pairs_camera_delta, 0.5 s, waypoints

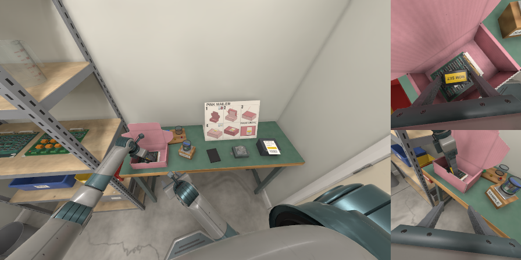R -145 276 743, -44 9 89, 78 -46 43, 75. L -333 189 905, 12 45 88, 92 28 -27, 91. Base. Head -18 46. Camera 1636, 0 -69 -72

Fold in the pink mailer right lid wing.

R: position x=-1 y=-37 z=+25 rotation rx=-0.6 ry=-4.0 rz=-6.6 | L: position x=-1 y=-31 z=-45 | base forward=+0 left=+0 turn_left=+0.0
